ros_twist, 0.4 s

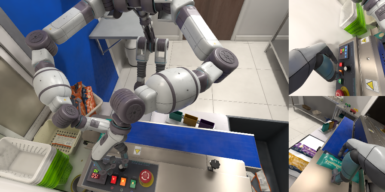R 733 12 153, -12 -7 -99, -13 99 -5, 34, tips 23 20 140, 24 93 138, 9 56 78. L 911 210 342, 32 30 -90, -68 73 0, 20, tips 22 -30 153, 22 -87 155, 9 -55 92. Base. Camera 985 414 916, -55 -29 -79, -32 94 -12

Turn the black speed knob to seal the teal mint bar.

right_twist: {linear: {x: 0.000, y: 0.000, z: 0.000}, angular: {x: 0.00, y: 0.00, z: 0.00}}
right_gripper: {position: 0.019}
right_thumb: {thumb_x: 0.000, thumb_y: 0.000, thumb_z: 0.000}
right_index: {index_x: 0.000, index_y: 0.000, index_z: 0.000}
right_middle: {middle_x: 0.000, middle_y: 0.000, middle_z: 0.000}
left_twist: {linear: {x: -0.003, y: 0.000, z: -0.008}, angular: {x: 0.00, y: 0.00, z: -0.09}}
left_gripper: {position: 0.019}
left_thumb: {thumb_x: 0.000, thumb_y: 0.000, thumb_z: 0.000}
left_index: {index_x: 0.000, index_y: 0.003, index_z: 0.000}
left_middle: {middle_x: 0.000, middle_y: 0.000, middle_z: 0.000}
cmd_vel: {linear: {x: 0.000, y: 0.000}, angular: {z: 0.000}}
